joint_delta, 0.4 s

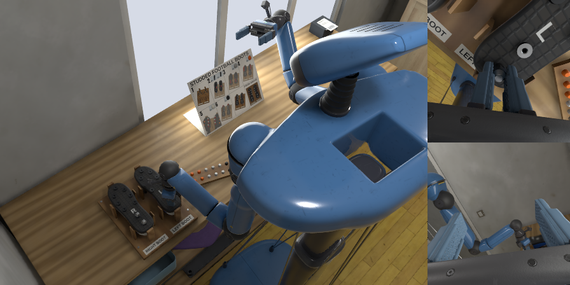R joints 17 47 80 117 -110 148, 565 -167 1445, -26 96 13, 93 29 -24, 94. L joints 17 -5 110 0 -105 -152, 388 309 933, 0 0 -100, 71 -71 0, 17. Torso joints 809. Base. Camera -356 683 2388, 49 -38 -79, -57 -82 4

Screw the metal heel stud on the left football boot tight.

L500500499500500500515 B500500500
